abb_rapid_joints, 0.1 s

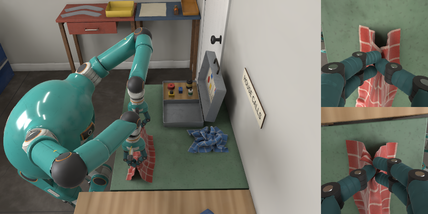R joints 146 70 -102 125 -67 75 69, 409 -135 111, 0 -1 -100, -99 -14 0, 0, tips 0 -7 146, 12 6 147, -12 8 147. L joints 145 62 -95 127 -67 74 98, 375 80 111, 0 0 -100, 99 15 0, 0, tips 0 10 145, 12 0 145, -12 -3 146. Torso joints 354. Base. Camera 649 -796 1014, -14 74 -66, 98 17 -2
T_ROB_R: MoveAbsJ [146.3,70.2,-102.1,124.5,-67.4,75.3,69.5], vmax, fine, tool0;
T_ROB_R: g_MoveTo 0.0;
T_ROB_R: Set_thumb [0.0,-7.4,145.9];
T_ROB_R: Set_index [11.5,6.1,146.7];
T_ROB_R: Set_middle [-11.5,7.7,146.6];
T_ROB_L: MoveAbsJ [144.7,62.2,-95.5,126.7,-66.6,74.5,97.8], vmax, fine, tool0;
T_ROB_L: g_MoveTo 0.0;
T_ROB_L: Set_thumb [0.0,9.8,144.5];
T_ROB_L: Set_index [11.5,0.2,144.6];
T_ROB_L: Set_middle [-11.5,-3.4,146.0];
Set_torso [353.7];
Set_base [0.0,0.0,0.0];

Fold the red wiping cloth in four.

T_ROB_R: MoveAbsJ [150.0,74.0,-101.3,125.5,-63.1,79.1,66.9], vmax, fine, tool0;
T_ROB_R: Set_thumb [0.0,2.5,141.3];
T_ROB_R: Set_index [11.5,-1.3,143.9];
T_ROB_R: Set_middle [-11.5,1.5,144.1];
T_ROB_L: MoveAbsJ [147.9,60.5,-92.7,125.2,-61.2,77.2,99.4], vmax, fine, tool0;
T_ROB_L: Set_thumb [0.0,4.4,142.2];
T_ROB_L: Set_index [11.5,1.6,143.9];
T_ROB_L: Set_middle [-11.5,2.2,143.7];
Set_torso [354.7];
